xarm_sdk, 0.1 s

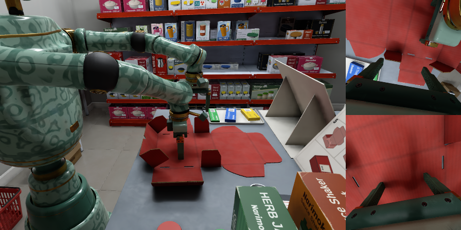R 541 -9 865, 1 0 -100, 5 -100 0, 104. L 594 124 965, -1 -2 -100, -100 -5 1, 102. Base. Camera 561 -674 1301, -6 91 -41, 100 5 -3
right.set_servo_cartesian([541.5, -8.7, 864.9, -180.0, -0.4, 2.8])
right.set_gripper_position(803)
left.set_servo_cartesian([593.8, 124.1, 964.6, 179.4, -0.8, -87.2])
left.set_gripper_position(787)
base.move(0.0, 0.0, 0.0)

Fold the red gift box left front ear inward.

right.set_servo_cartesian([542.1, -9.7, 855.5, -180.1, -0.3, 2.8])
right.set_gripper_position(806)
left.set_servo_cartesian([620.0, 129.9, 930.4, 179.9, -1.1, -87.3])
base.move(0.1, 0.0, 0.0)
